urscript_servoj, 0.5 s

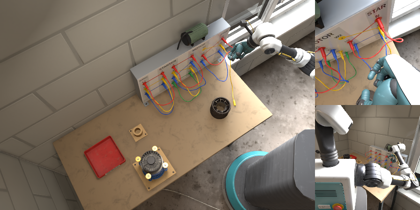R joints 26 57 107 63 -96 120, 507 -425 282, 48 65 -59, 12 -71 -70, 11, tips 17 28 106, 17 66 108, 7 44 74, -10 40 66, -21 39 60. Torso joints 422. Base. Camera 642 347 1418, 13 -37 -92, -97 -23 -5
servoj([0.4492, 1.0009, 1.8631, 1.1052, -1.6771, 2.0977])
rq_move(225)
set_thumb([0.017, 0.028, 0.106])
set_index([0.017, 0.066, 0.108])
set_middle([0.007, 0.044, 0.074])
set_ring([-0.010, 0.040, 0.066])
set_little([-0.021, 0.039, 0.060])
set_torso([0.422])
set_base([0.000, 0.000, 0.0000])

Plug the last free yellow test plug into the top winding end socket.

servoj([0.1737, 0.9998, 2.0672, 1.0350, -1.4316, 1.7015])
set_index([0.017, 0.066, 0.107])
set_base([0.000, 0.000, 0.0004])
